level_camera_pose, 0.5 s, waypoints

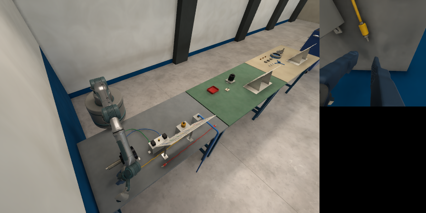R -278 1125 321, -52 85 -7, 12 -1 -99, 38. Base. Camera 1196, 1 72 70, 100 -2 0
R430781330448585493512499401038 B500500500

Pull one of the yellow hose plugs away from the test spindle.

R435793337448585499500499400033 B501499500
